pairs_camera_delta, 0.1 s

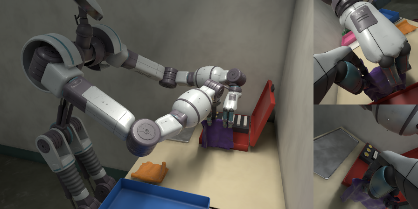R 286 94 1449, 3 93 36, 32 -35 88, 0, tips 21 51 151, 30 69 154, 6 68 153. L 370 101 1422, -1 93 38, 28 -36 89, 0, tips 22 -51 151, 30 -71 154, 6 -70 153. Base. Camera 802, 0 -92 -38

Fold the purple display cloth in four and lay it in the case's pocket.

R: position x=+9 y=-2 z=+25 rotation rx=+0.0 ry=+0.2 rz=-0.3 thumb thumb_x=+2 thumb_y=+10 thumb_z=-4 index index_x=+0 index_y=-9 index_z=-3 middle middle_x=+0 middle_y=-1 middle_z=-1 | L: position x=+8 y=-1 z=+25 rotation rx=+0.1 ry=+0.0 rz=-0.1 thumb thumb_x=+1 thumb_y=-11 thumb_z=-4 index index_x=+0 index_y=+8 index_z=-3 middle middle_x=+0 middle_y=+2 middle_z=-1 | base forward=+0 left=+0 turn_left=+0.0
